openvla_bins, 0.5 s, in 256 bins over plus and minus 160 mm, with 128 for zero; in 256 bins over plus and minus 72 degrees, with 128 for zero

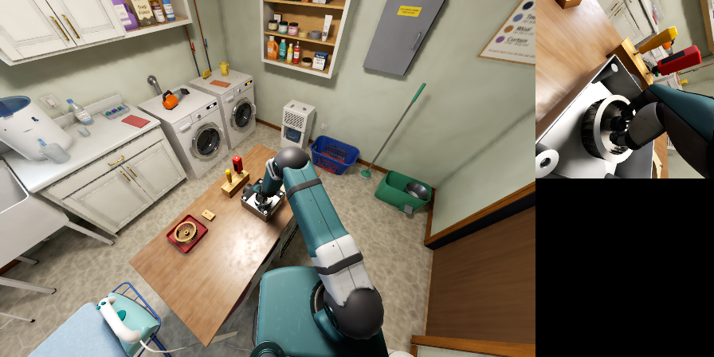R -29 107 1048, 25 50 83, -69 -51 52, 20, tips 16 22 124, 15 72 125, 6 43 74. Base. Camera 955, 0 -63 -78

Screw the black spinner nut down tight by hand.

128 128 128 125 130 135 0 128 135 127 129 119 127 128 128 127 128 128 128
